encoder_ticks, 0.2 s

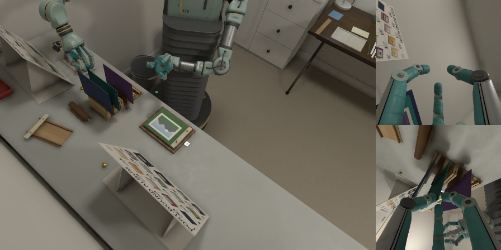R joints 71 83 -66 91 -90 82 17, 478 -466 200, 37 46 -81, -79 61 -2, 16, tips 0 -14 147, 14 8 147, -16 9 146. L joints 47 -4 -94 91 69 105 88, 489 -153 251, 81 -15 57, -40 56 72, 40, tips 0 28 146, 24 -14 147, -24 -14 146. Torso joints 362. Base. Camera 1270 -103 968, -56 9 -82, -1 99 12
2853,2998,1292,3086,1029,2976,2243,16,0,-14,147,14,8,147,-16,9,146,2585,2007,976,3088,2837,3242,3046,40,0,28,146,24,-14,147,-24,-14,146,362,0,0,2048

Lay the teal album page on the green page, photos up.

2842,2991,1288,3090,1031,2953,2254,6,0,-8,146,9,5,146,-12,6,146,2585,2006,976,3088,2837,3242,3046,40,0,28,146,24,-14,146,-24,-14,146,362,0,0,2048
